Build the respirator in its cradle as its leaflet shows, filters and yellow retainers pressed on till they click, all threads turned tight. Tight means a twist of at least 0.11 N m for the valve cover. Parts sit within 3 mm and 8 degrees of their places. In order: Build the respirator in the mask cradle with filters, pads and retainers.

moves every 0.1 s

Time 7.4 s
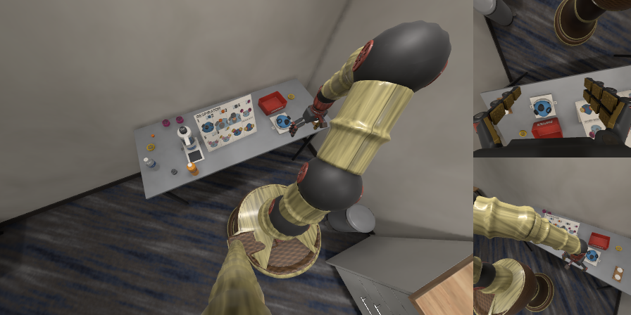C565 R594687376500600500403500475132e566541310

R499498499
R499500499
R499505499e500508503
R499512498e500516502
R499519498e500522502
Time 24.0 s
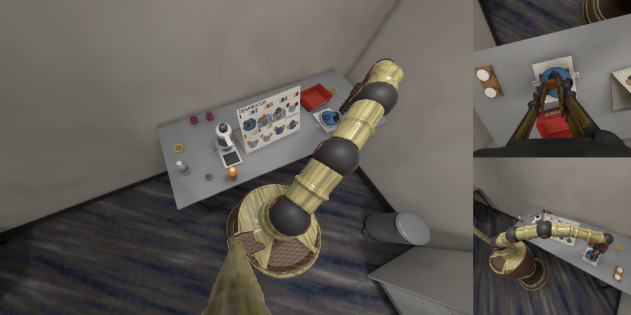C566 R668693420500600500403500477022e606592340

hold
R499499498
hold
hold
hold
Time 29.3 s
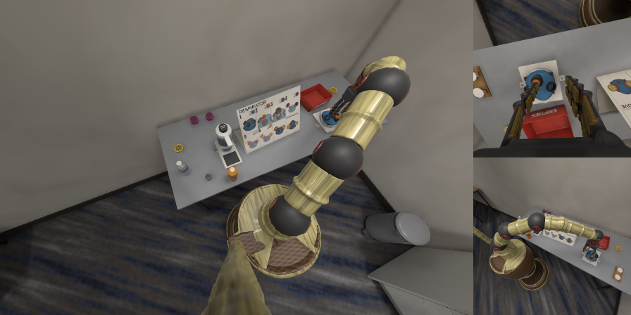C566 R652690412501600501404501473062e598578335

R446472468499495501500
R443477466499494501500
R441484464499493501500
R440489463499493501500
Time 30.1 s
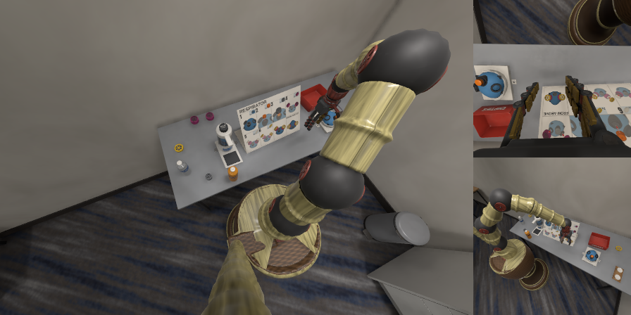C565 R605681383501600501411501454062e571545312

R439499463499491501500
R439500463499491501500
R440499464499490501500
R440499465499490501500
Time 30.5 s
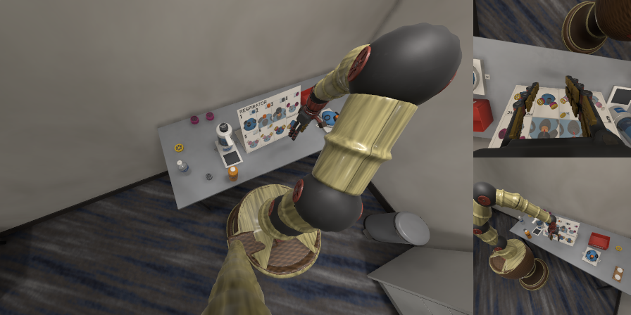C565 R580681368501600500419501442062e558537300

R439499465499490502500
R439499465499490502500
R439497466500490501500
R439496466500490501500
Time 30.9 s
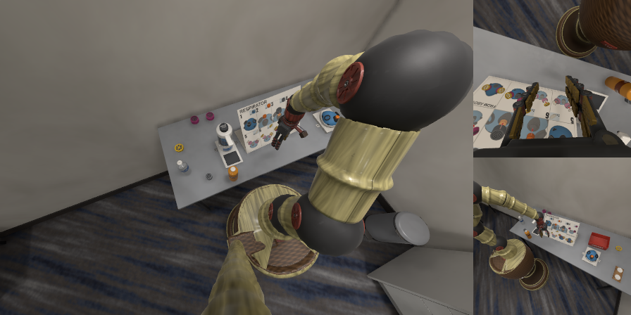C565 R555681354501600501427502431062e548533287

R438496466499490501500
R438496466499490502500
R438497467499490502500
R438498468499491502500
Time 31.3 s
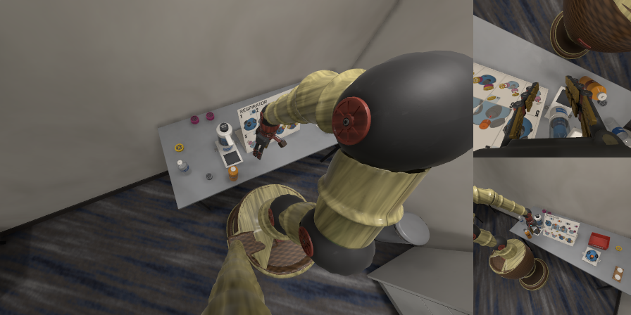C565 R530680341502600501438502422062e542530275

R438499470499491502500
R437501471499491502500
R436505473499491502500
R436509475499492502500
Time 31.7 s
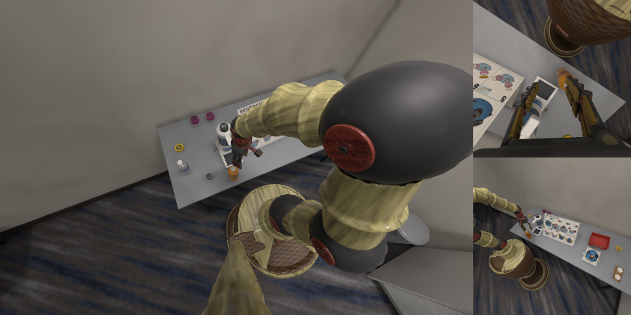C565 R504682329502600501448502414062e538530272

R436516479499493502500
R437523483499493502500
R440531487499493502500
R443537493499494503500
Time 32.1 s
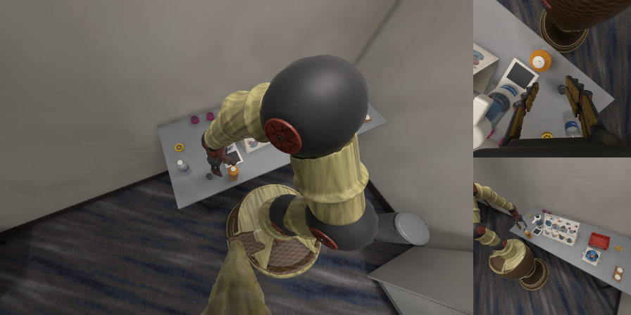C565 R479693322502600501457502410062e523535281

R450540497499495503500
R459539500499496502500
R468535501500497502500
R476529501500498502500
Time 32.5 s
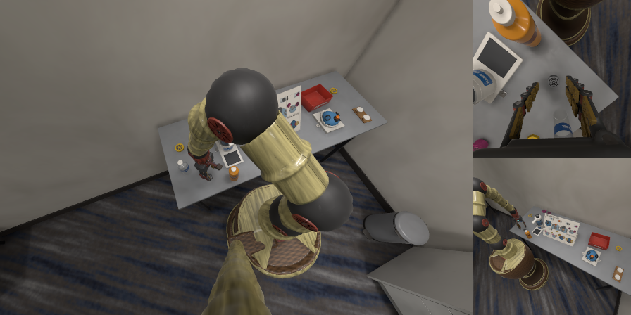C565 R463708322501600500461501408062e505546291

R484522501
R492516501500499501500
R496509501
R499504500
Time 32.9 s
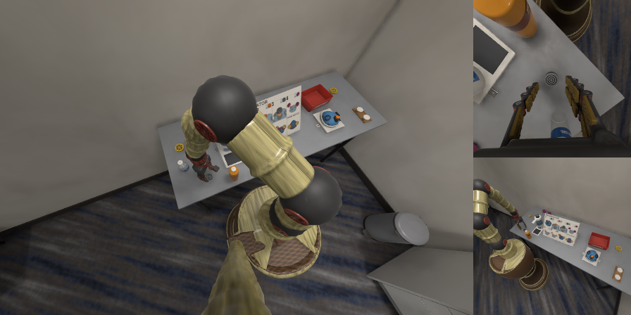C565 R460715322501600500462500407062e498551295

R500501500
hold
hold
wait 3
R503498500
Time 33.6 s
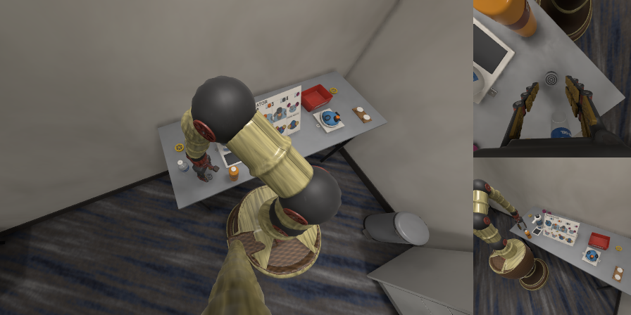C565 R460715322500600500462500407062e497552295

hold
hold
hold
R502504499
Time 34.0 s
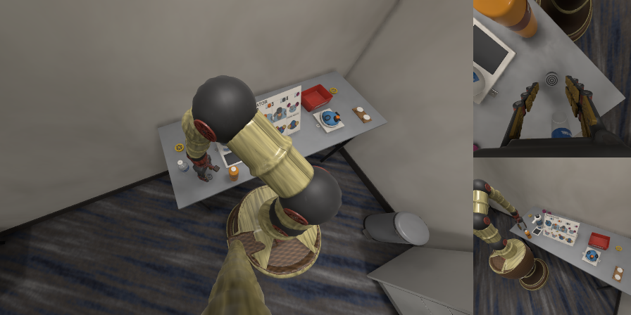C565 R460715322500600500462500407062e498552295

R502510500
R503516500
R503518500
R503517500
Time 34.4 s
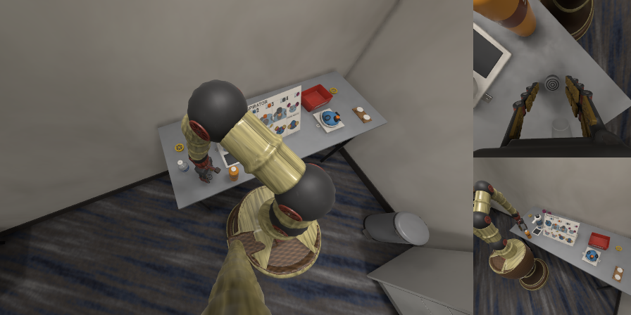C565 R461723322501600500462500407062e494556298

R502512500
R501507499
R501502499
hold
